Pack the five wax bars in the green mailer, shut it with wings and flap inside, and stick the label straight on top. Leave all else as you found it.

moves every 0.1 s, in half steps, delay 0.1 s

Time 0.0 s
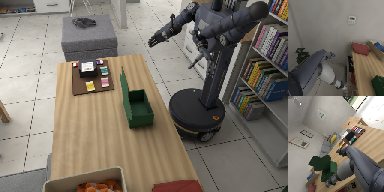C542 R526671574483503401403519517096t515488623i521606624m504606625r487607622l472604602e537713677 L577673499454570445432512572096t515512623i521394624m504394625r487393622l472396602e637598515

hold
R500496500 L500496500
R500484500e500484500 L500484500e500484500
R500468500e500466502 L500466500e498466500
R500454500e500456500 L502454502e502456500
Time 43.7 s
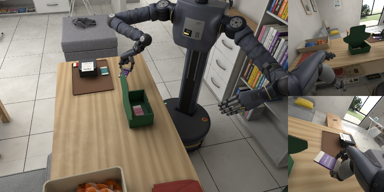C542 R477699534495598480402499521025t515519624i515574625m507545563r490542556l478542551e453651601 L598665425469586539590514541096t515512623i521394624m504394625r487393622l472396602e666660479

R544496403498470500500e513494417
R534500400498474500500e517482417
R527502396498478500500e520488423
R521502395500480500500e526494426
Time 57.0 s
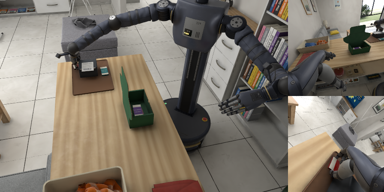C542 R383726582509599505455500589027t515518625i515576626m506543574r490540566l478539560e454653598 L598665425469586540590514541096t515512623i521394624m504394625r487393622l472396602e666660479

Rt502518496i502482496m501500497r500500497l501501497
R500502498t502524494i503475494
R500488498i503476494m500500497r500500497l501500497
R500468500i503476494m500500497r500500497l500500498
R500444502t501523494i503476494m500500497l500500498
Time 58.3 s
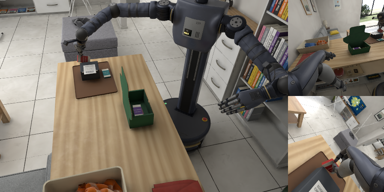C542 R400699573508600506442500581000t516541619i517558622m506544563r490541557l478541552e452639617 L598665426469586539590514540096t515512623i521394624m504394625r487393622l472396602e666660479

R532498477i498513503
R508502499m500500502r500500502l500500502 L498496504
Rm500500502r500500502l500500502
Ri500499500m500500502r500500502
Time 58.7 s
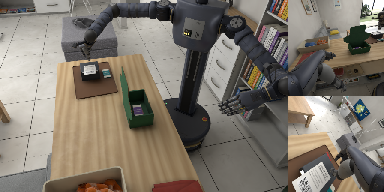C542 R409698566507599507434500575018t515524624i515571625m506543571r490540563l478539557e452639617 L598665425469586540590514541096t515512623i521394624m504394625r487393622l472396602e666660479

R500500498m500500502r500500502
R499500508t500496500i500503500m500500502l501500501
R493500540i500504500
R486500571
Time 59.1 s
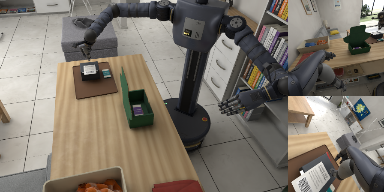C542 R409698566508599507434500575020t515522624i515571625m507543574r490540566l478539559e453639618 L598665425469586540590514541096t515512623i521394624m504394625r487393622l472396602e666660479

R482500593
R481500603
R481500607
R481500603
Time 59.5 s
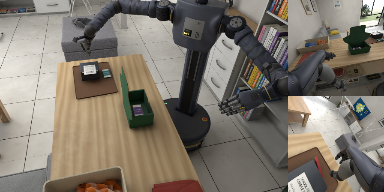C542 R406698585508599507434500575024t515520624i515574625m507543574r490540566l479539559e456637633 L598665425469586540590514541096t515512623i521394624m504394625r487393622l472396602e666660479

R483498589
R486500569
R493500536
hold
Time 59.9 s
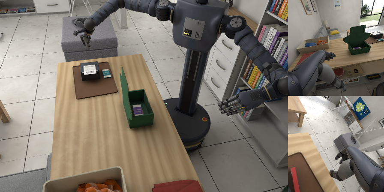C542 R402698604508599507434500575024t515519624i515574625m507543574r490540566l479539559e462633646 L598665426469586540590514541096t515512623i521394624m504394625r487393622l472396602e666660479

hold
hold
R501502492496494504500t500502500i500499500
R499506484492486505500t500510500i500490500
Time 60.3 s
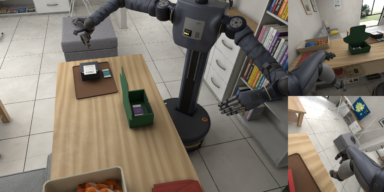C542 R402698605508599507434500575024t515519624i515574625m507543574r490540566l479539559e462633647 L598665425469586540590514541096t515512623i521394624m504394625r487393622l472396602e666660479

R500508476485478509500t500512500i500488500
R501510468481472510500t500511500i501488500
R501510466479470510500t500510500
R499510466479470510500t500502500i501495500
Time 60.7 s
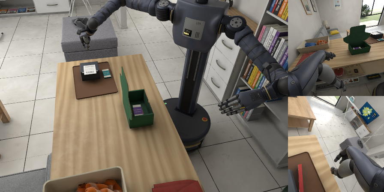C542 R401699601503600499425503566010t515529624i515564626m507543574r490540566l479539559e465632650 L598665425469586540590514541096t515512623i521394624m504394625r487393622l472396602e666660479

R497510466479470510500t500503500i500496500
R499512464479470510500t500502499i500496499
R499512466479470510500t501510497i501490496m500500498r500500498l500500498
R499512466479468510500t500502499i500497499m499500500r500501500l500499500e512502519
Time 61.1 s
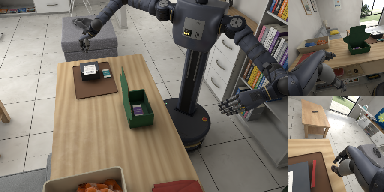C542 R401702592497599484412505546000t515535624i516558626m507543574r490540566l479539559e467630655 L598665425469586540590514541096t515512623i521394624m504394625r487393622l472396602e666660479

R497510468479470512500t500507498i501493498m500500498r500500498l500500499
R497512466479470512500t500507498i501493498m500500497r500500497l501500497
R497522466481472510500t501513495i502487494l501500497
R497532468483476509500t500497502i499505502m500500502r500500502l500500502
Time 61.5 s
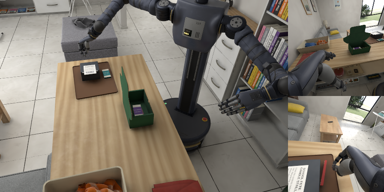C542 R400704584495594468403503524000t515540623i517552624m506543573r490540565l479539558e469630657 L598665425469586540590514541096t515512623i521394624m504394625r487393622l472396602e666660479

R500540476490486505500t500499501i500502501m500500502r500500502l500500503
R501544486m500500499r500501500l500501500
R500534494t500498501i500503501m500500501r500500501l500500501
R500522502i499503501m500500502
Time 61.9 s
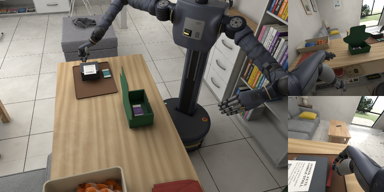C542 R400712578496591458400500509000t515539624i517554625m506543573r490540565l479539559e467632654 L598665425469586540590514541096t515512623i521394624m504394625r487393622l472396602e666660479

R499510512
R501506518
R498506522
R498504522t498498500
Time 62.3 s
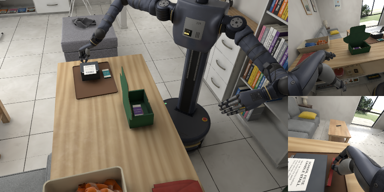C542 R400715579495590458400499509000t516539624i516556626m506543574r490540566l479539559e467632654 L598665425468586540590514541096t515512623i521394624m504394625r487393622l472396602e666660479

R498494520t498498500
R501482518
R501476514
R499476508
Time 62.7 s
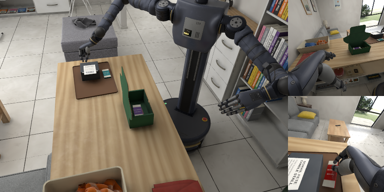C542 R400714583496591458400500510000t515537624i516557626m506543574r490540566l479539559e469630657 L598665425469586540590514541096t515512623i521394624m504394625r487393622l472396602e666660479

R500486504t501501500
hold
hold
hold
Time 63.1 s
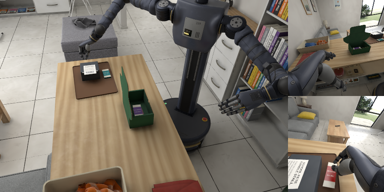C542 R400711584495591458400499510000t515537625i516557626m506543574r490540566l479539559e470629658 L598665425469586540590514541096t515512623i521394624m504394625r487393622l472396602e666660479

R496500500502512496500t500498500i500501500
R492502497503524492500
R490506495503532490500
R490506497503534490500
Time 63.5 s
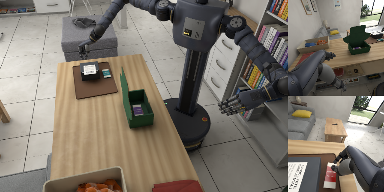C542 R399711584495591459401501516000t515537625i516557626m506543574r490540566l479539559e469630657 L598665425469586539590514541096t515512623i521394624m504394625r487393622l472396602e666660479

R490506497503536490500
R490506499505536488500
R490506497505536488500
R490506495503536490500
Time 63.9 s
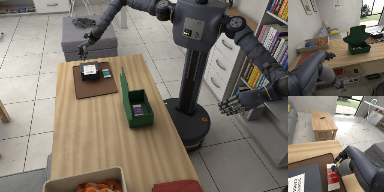C542 R397712584491592463409508541000t515535625i516557626m506543574r490540566l479539559e465632651 L598665425469586539590514541096t515512623i521394624m504394625r487393622l472396602e666660479

R490506495503536490500
R488506497505536488500
R488504497505536488500
R488504497505536488500
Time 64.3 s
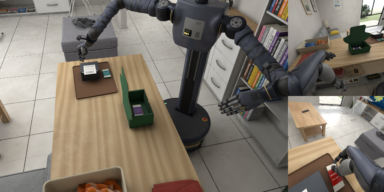C542 R394714583490594469427514567000t515535625i516557626m506543574r490540566l479539559e460635643 L598665425469586539590514541096t515512623i521394624m504394625r487393622l472396602e666660479

R490506497505536490500
R490506497503536490500
R488506497503536488500
R488506497505536488500
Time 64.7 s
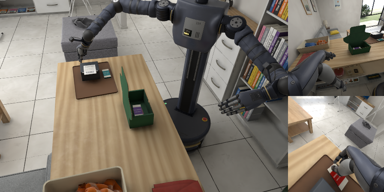C542 R392715583489596474450517585000t515535625i516557626m506543574r490540566l479539559e457638634 L598665425469586539590514541096t515512623i521394624m504394625r487393622l472396602e666660479

R488506497505534490500e484508447
R490506497503534490500
R490510497503534490500
R490520499503530490500
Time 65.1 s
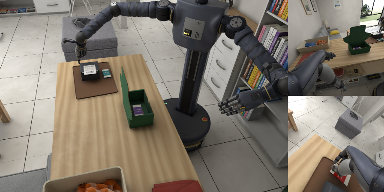C542 R390716583491597479472518594000t515535625i516557626m506543574r490540566l479539559e454640623 L598665425469586539590514541096t515512623i521394624m504394625r487393622l472396602e666660479

R494530500502518494500
R500538500502508498500
R504532500
R510522501
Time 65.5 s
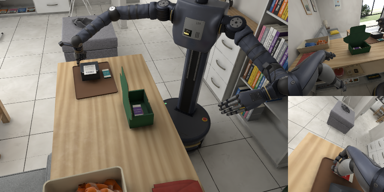C542 R388722582493598482491517598000t515535625i516557626m506543574r490540566l479539559e453645614 L598665425469586540590514541096t515512623i521394624m504394625r487393622l472396602e666660479

R520512502500496500500
R532504505
R538500507500494500500
R540500505500494500500i500501500
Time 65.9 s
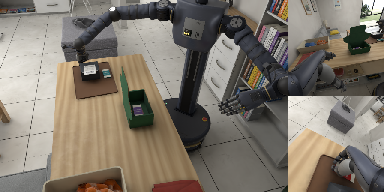C542 R392726582493598482490517598000t515535625i516557626m506543574r490540566l479539559e453645617 L598665425469586540590514541096t515512623i521394624m504394625r487393622l472396602e666660479

R540500505500494500500
R540500505498494500500
R540500505498494500500
R540500505500492498500
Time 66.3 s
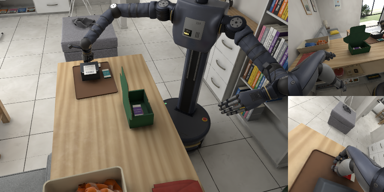C542 R401726584493598482485517597000t515536624i516557625m506543574r490540566l479539559e454643625 L598665425469586540590514541096t515512623i521394624m504394625r487393622l472396602e666660479

R542500505500492498500
R538496505500494500500
R526484504500496500500
R514470503
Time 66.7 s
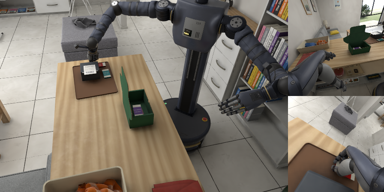C542 R410726585495598481480517597000t515536624i516558626m506543574r490540566l479539559e456641631 L598665425469586540590514541096t515512623i521394624m504394625r487393622l472396602e666660479

R504462502
R498462502
R498476502
hold
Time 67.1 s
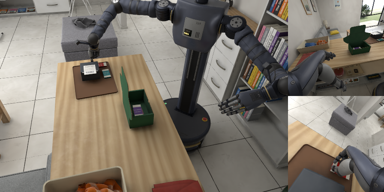C542 R412718586495598481480517596000t515536624i516558626m506543574r490540566l479539559e457638635 L598665425469586540590514541096t515512623i521394624m504394625r487393622l472396602e666660479

R500498500500498500500
hold
hold
R520500504504500502500t500496500i499504500
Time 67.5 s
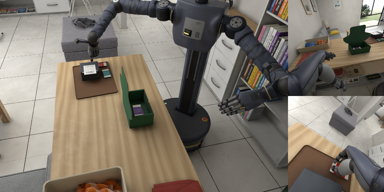C542 R412717586495598481479517596000t515536624i516558626m506543574r490540566l479539559e457638635 L598665425469586540590514541096t515512623i521394624m504394625r487393622l472396602e666660479

R543498510507498507500t500488500i499513500
R561496513511496513500t500480500i499520500
R567496514517494517500t500482500i500518500
R553498510517496517500i500511500
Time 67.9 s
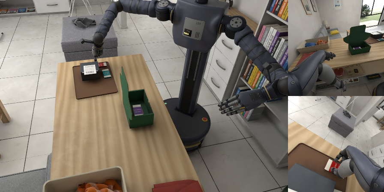C542 R420717588490599486476511597018t515524625i515570626m506543574r490540566l479539559e458637638 L598665425469586540590514541096t515512623i521394624m504394625r487393622l472396602e666660479

R532500507513496513500
hold
R502500500502500502500
R500500500
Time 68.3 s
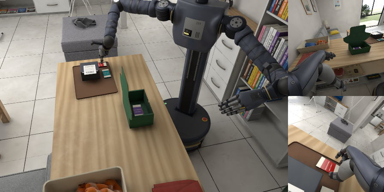C542 R427716590480598495473500596034t515513625i515581626m506543574r490540566l479539559e458638638 L598665425469586540590514541096t515512623i521394624m504394625r487393622l472396602e666660479

hold
R500504500
R502522500500502500500
R504540502500504500500
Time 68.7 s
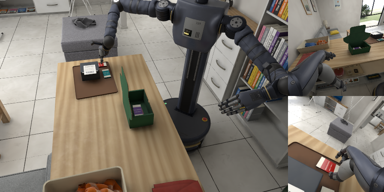C542 R427716590480598495473500596034t515513625i515581626m506543574r490540566l479539559e458638638 L598665425469586540590514541096t515512623i521394624m504394625r487393622l472396602e666660479

R502542500
R500532496
R503520492
R503512492
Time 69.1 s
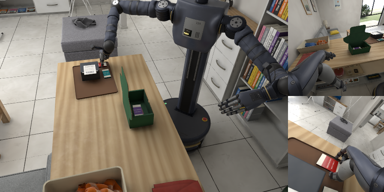C542 R427725589480598495475500597034t515513625i515581626m506543574r490540566l479539559e457641635 L598665425469586540590514541096t515512623i521394624m504394625r487393622l472396602e666660479

R502506496
hold
hold
R500500500498502500500t500506500i500493500
